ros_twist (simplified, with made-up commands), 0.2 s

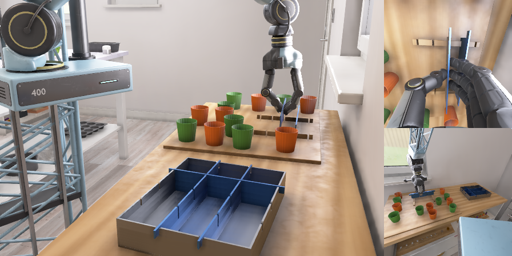R 501 547 75, 8 4 -100, 88 46 9, 0, tips 0 -11 175, 30 8 178, 0 9 178, -30 9 177. Camera 1111 -466 356, -67 68 -29, 71 70 0

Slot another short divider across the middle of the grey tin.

twist: {linear: {x: 0.017, y: -0.051, z: 0.165}, angular: {x: 0.00, y: 0.00, z: 0.09}}
gripper: {position: 0.000}
thumb: {thumb_x: 0.000, thumb_y: 0.000, thumb_z: 0.000}
index: {index_x: 0.000, index_y: 0.000, index_z: 0.000}
middle: {middle_x: 0.000, middle_y: 0.000, middle_z: 0.000}
ring: {ring_x: 0.000, ring_y: 0.000, ring_z: 0.000}
